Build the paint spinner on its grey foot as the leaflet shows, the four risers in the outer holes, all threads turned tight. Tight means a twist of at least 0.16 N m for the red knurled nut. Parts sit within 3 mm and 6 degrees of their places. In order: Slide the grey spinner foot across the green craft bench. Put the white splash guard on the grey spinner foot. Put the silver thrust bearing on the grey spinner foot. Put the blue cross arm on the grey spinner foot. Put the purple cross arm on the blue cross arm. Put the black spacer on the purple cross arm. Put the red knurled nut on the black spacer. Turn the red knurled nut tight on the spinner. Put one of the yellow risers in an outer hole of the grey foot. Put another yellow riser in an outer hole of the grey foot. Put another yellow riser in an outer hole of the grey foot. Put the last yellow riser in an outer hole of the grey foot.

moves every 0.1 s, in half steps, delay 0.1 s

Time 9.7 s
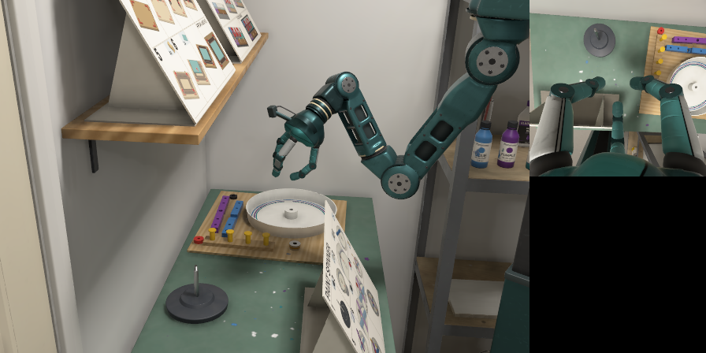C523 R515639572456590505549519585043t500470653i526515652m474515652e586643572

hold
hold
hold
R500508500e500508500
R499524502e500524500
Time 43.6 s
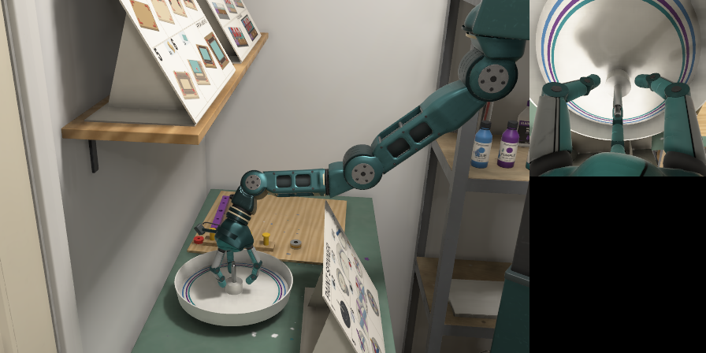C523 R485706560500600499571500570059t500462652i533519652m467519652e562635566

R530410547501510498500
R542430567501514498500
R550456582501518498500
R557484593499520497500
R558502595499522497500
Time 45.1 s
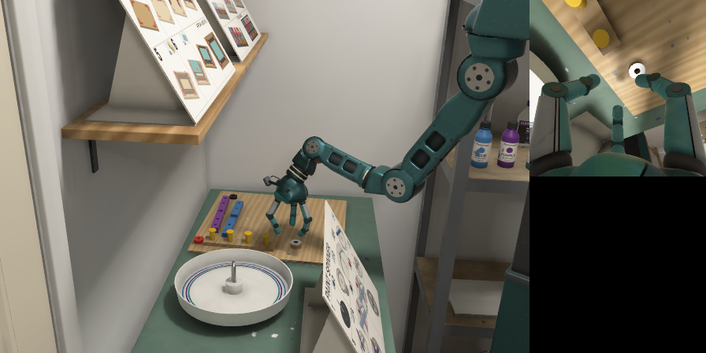C523 R523704620500600499595500531060t500461652i533519652m466519652e592652585

R515524526
R507510511
R501502503
hold
R498500499500502500500
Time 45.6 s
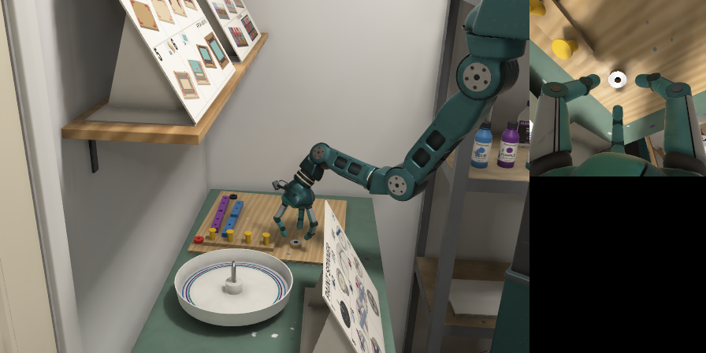C523 R528710626500600500596500527060t500461652i533519652m466519652e594652587

hold
R500500500
hold
hold
R499512502t500505500i496498500m504498500
R497524501
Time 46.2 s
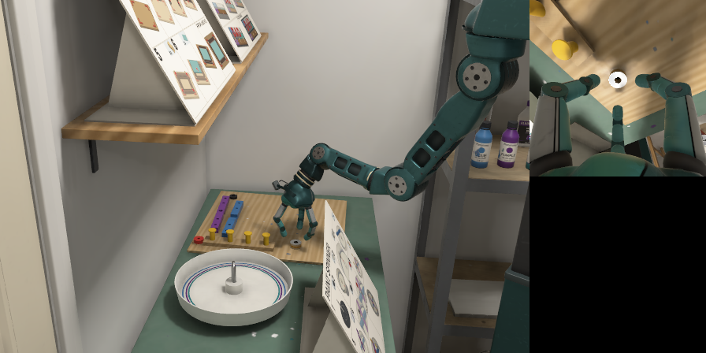C523 R527710626500600500596500526060t500461652i533519652m466519652e594652587

R497536501t500505500i496498500m504498500
R499540502t500505500i496498500m504498500
R499534502t500505500i496498500m504498500
R500524500t500505500i496498500m504498500
Rt500505500i496498500m504498500
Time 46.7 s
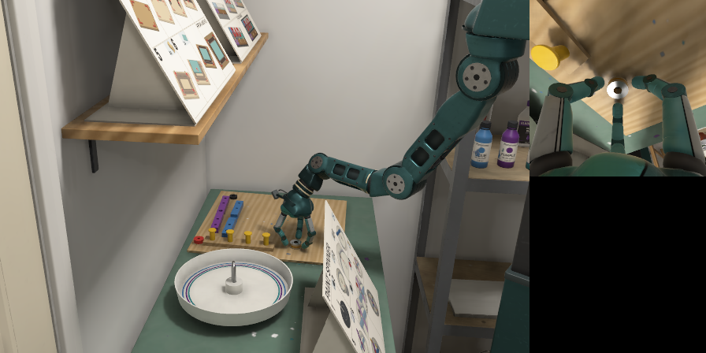C523 R527719627500600500596500526045t500470652i527516652m472516652e593651588

Rt500505500i496498500m504498500
R500500500t500505500i496498500m504498500
Rt500505500i496498500m504498500
Rt500505500i496498500m504498500
Rt500505500i496498500m504498500
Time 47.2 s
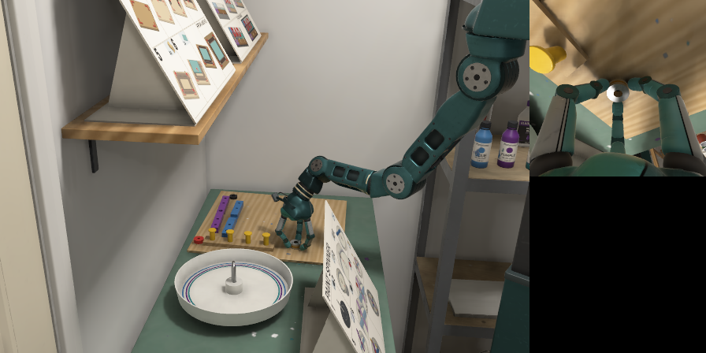C523 R527720627500600500596500526033t500477653i522513652m477513652e593651588

Rt500500499i499499500m504498500
Rt500502499m501499499
Rt500507497i492496497m507496497
Rt500512496i487492494m512493494
R500498500t500510496m511494495
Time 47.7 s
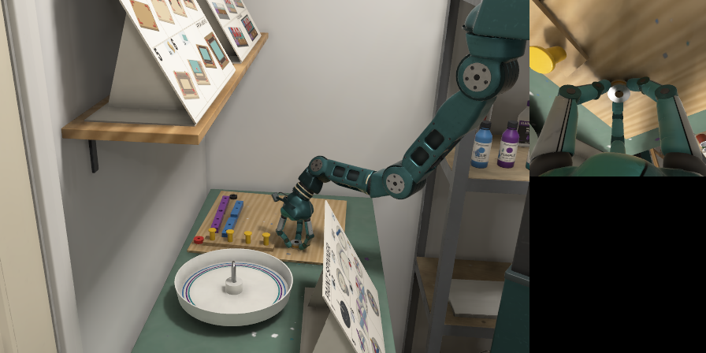C523 R527720627500600500596500526028t500480652i521512652m480511652e593651588

R497484495500498500500
R493466487500496500500m511494495
R480452469500490500500
R468442448500486500500i487492494
R458442433501482498500t500510495i486492493m512493494
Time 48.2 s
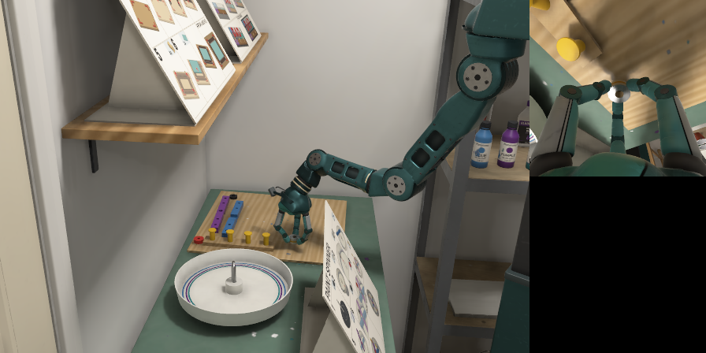C523 R524713622500600500595500531027t500480652i520512652m481511652e593651587

R453448423501478498500t500512495i484491492m514492493
R449454420500476500500i483490491m515492492
R448458417497476501500t500512495
R447462415498478499500m515492493
R447462415500478500500
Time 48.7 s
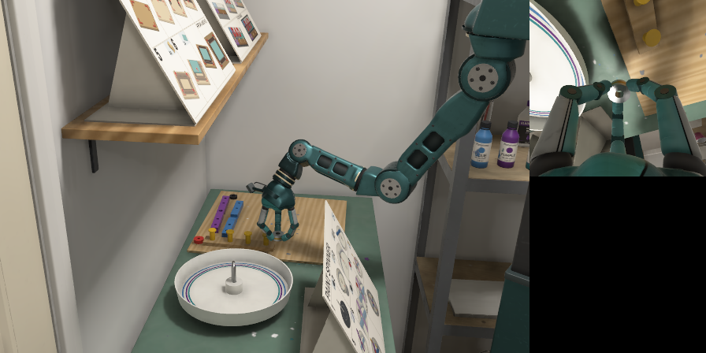C523 R511700601500600500587500550026t500481652i520512652m481511651e586650581

R447466413500476500500
R447468413498474499500
R446472412498476499500
R446472412499476502500
R447476413499476502500
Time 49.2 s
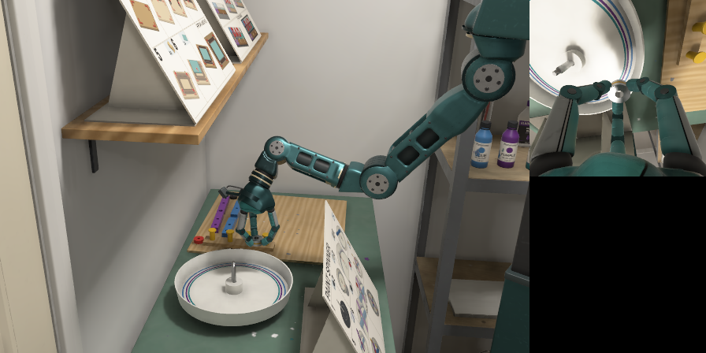C523 R495691576500600501572499569026t500481652i520512652m481511652e572643573

R450478418499476502500
R457484430500480500500
R468490446498486499500
R482496469497492501500
R491498489499496502500
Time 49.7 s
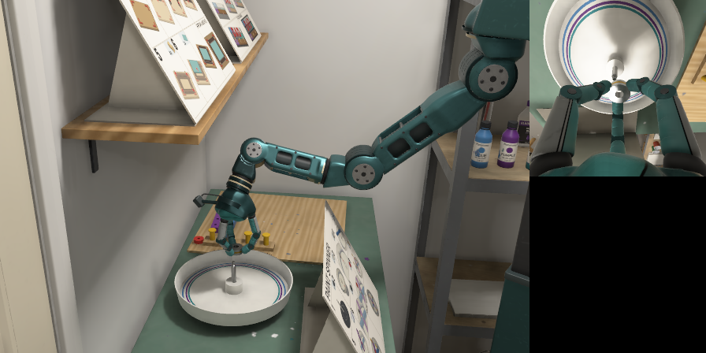C523 R486688560500600500561499579026t500481652i520512652m481511652e562635567

hold
hold
hold
R501500498
hold
hold
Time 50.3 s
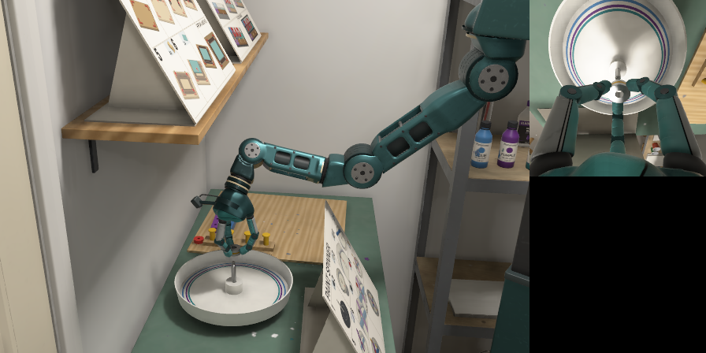C523 R485688559500600500560500580026t500481652i520512652m481511652e561634567

hold
R500514500499500502500
R500526500
R500530500499500502500i484489491m515493493
R500524500
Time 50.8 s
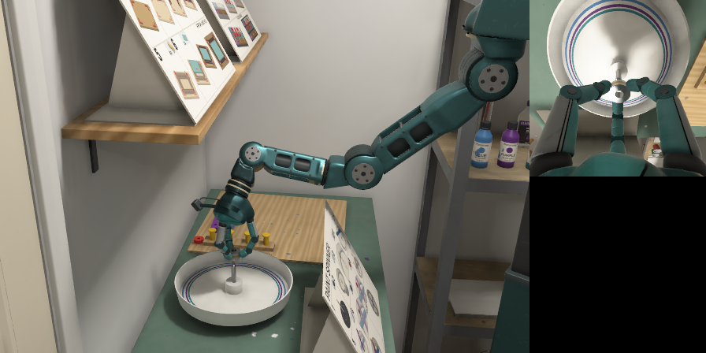C523 R485691559499600500560500580026t500481652i520512652m481511652e562635567

R500526500
R500532500i484489491m515493493
R500544500i484489491m515493493
R500552500i484489491m515493493
R500548500i484489491m515493493
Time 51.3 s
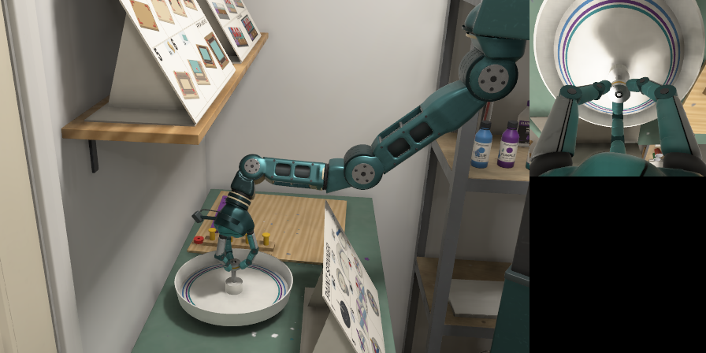C523 R485699559498600500560501580026t500480652i520512652m481511652e562634567

R500536500i484489491m515493493
R499522502i484489491m515493493
R500510500i484489491m515493493
R500504500i484489491m515493493
Ri484489491m515493493
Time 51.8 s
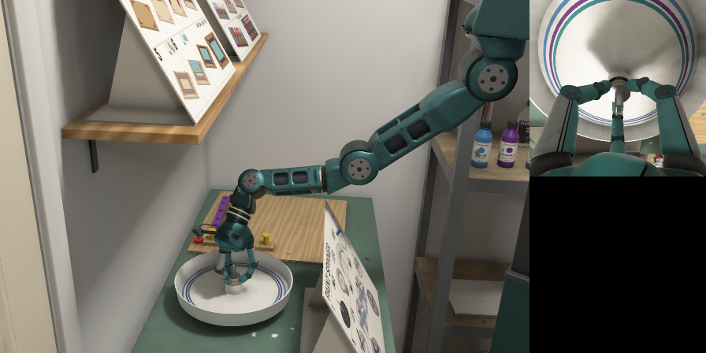C523 R485708559499600500560501580026t500481652i520512652m481511652e559632567

Ri484489491m515493493
Ri484489491m515493493
Ri484489491m515493493
Ri484489491m515493493
Ri484489491m515493493
Ri484489491m515493493
Rt500509496i488491494m511495495
Rt500503499i496497498m504498499
Rt500499500i501500500m499500500
Rt500499500
Rt500498500i501501500m498501500
Rt500498500i502501500m498501500
Rt500493500i504502500m495503500
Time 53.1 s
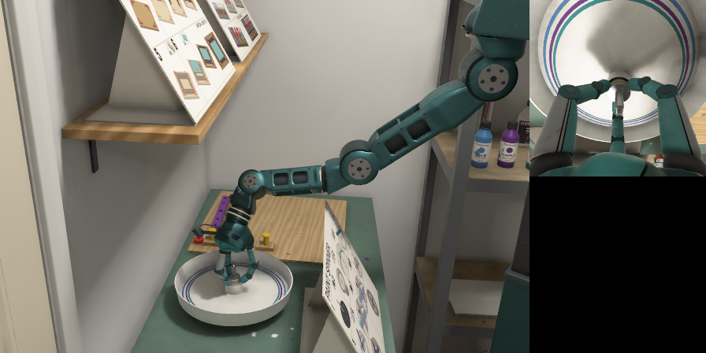C523 R485708559498600500560501580032t500478652i523513652m479512652e559632567

Ri504502500m496502500
Ri502501500m498501500
hold
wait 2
R499482502502500501500t500494500i504502500m495503500
R496466507505496504500t500489500i509505500m490506500
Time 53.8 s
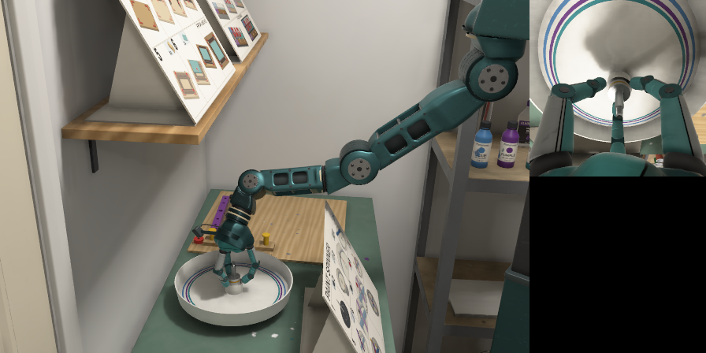C523 R485708559498600500560501580041t500471653i526515652m476514652e559632567

R480460530514480515500t500484500i514508500m486508500
R463464553528466525500t500487500i512507500m487507500
R451464564536458532500
R448466566540454533500
R450464562541452531500
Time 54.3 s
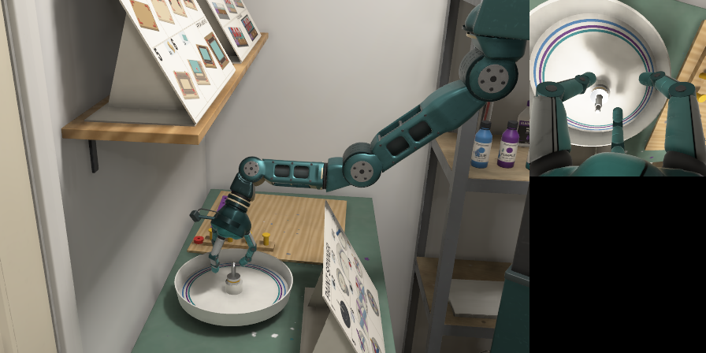C523 R476698571477596518539492592075t500454653i540523652m460523652e561634569

R451462556541452531500t500499500
R453458550543452530500
R457458545544452528500
R457456537542452526500
R460456534545450524500
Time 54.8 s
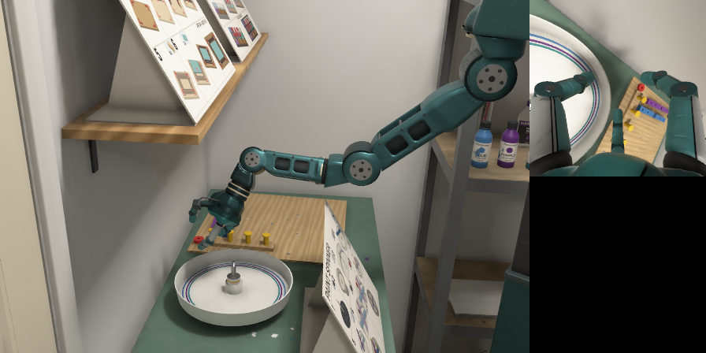C523 R464688584445577533506465593077t500453653i540523652m459524652e562634571

R464454529545450524500
R468456524545450522500
R472456516546450520500
R476460511547450517500
R481464507548448515500
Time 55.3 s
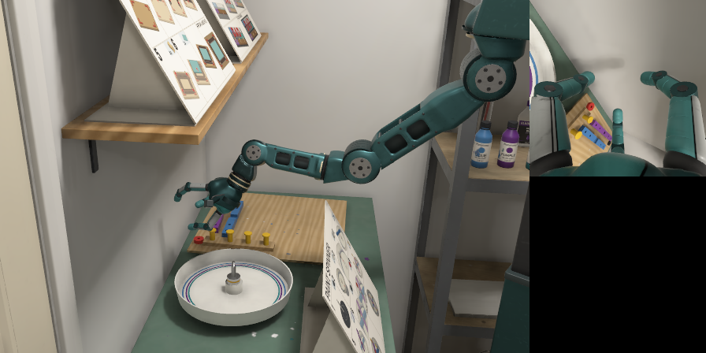C523 R454675591417549526479429567077t500453653i540523652m459524652e562634574

R484466504546448514500
R491470501546448512500
R496474501549450511500
R501482496548450508500
R506488495548448507500
